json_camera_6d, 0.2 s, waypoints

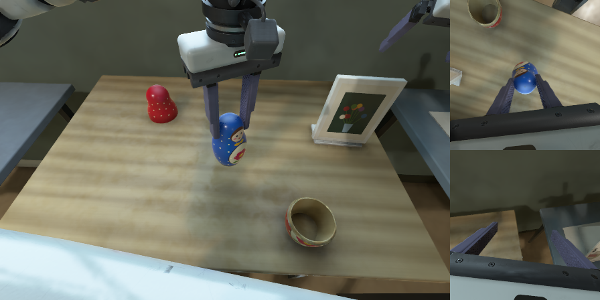R 450 -233 461, 21 0 98, 94 27 -21, 128. L 9 -46 375, 0 59 81, -92 32 -24, 50. Base. Head 10 54. Camera 442, 0 -59 -81
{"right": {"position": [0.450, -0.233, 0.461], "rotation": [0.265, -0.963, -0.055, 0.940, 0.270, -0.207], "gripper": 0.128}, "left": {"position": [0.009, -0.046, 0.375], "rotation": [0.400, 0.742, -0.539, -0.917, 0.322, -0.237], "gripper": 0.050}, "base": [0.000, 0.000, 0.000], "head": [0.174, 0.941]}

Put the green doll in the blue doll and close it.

{"right": {"position": [0.450, -0.233, 0.461], "rotation": [0.265, -0.963, -0.055, 0.940, 0.270, -0.206], "gripper": 0.128}, "left": {"position": [0.032, -0.033, 0.358], "rotation": [0.252, 0.783, -0.569, -0.968, 0.202, -0.150], "gripper": 0.038}, "base": [0.000, 0.000, 0.000], "head": [0.175, 0.941]}
